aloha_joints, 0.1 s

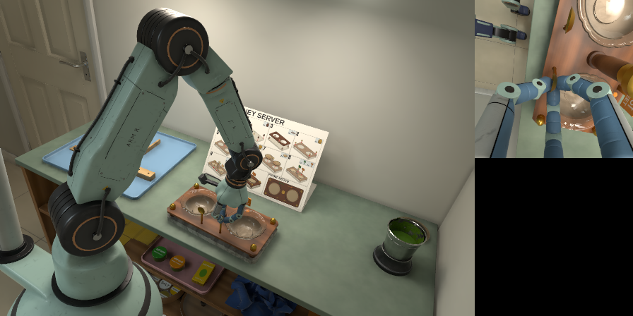R joints 25 22 127 20 33 -26, 334 -122 110, -3 17 -98, 96 -28 -8, 2, tips 0 -10 145, 10 5 145, -7 3 145. Torso joints 308. Base. Camera -315 -467 831, 74 36 -56, 48 -87 7
[0.442, 0.392, 2.211, 0.343, 0.583, -0.446, 0.02, 0.000, -0.010, 0.145, 0.010, 0.005, 0.145, -0.007, 0.003, 0.145, 0.308, 0.000, 0.000, 0.000]

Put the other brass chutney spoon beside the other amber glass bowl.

[0.441, 0.406, 2.214, 0.353, 0.567, -0.456, 0.00, -0.001, 0.003, 0.138, 0.001, -0.006, 0.138, 0.001, -0.007, 0.139, 0.308, 0.000, 0.000, 0.000]
